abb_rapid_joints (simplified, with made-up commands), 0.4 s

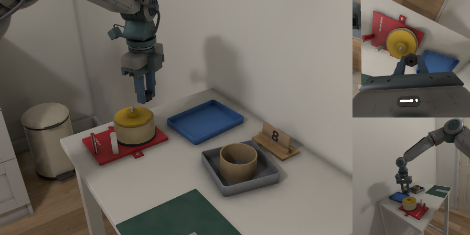R joints 20 39 41 92 -29 61 -82, 598 75 978, -1 0 -100, 93 37 -1, 30. Torso joints 519. Base. Camera 159 -698 1457, 48 70 -53, 81 -58 -4
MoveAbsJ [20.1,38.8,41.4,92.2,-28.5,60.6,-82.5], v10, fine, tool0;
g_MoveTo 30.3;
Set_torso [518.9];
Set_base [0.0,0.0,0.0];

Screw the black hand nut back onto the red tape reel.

MoveAbsJ [23.2,36.7,46.4,96.6,-30.2,60.4,-96.3], v80, fine, tool0;
g_MoveTo 20.4;
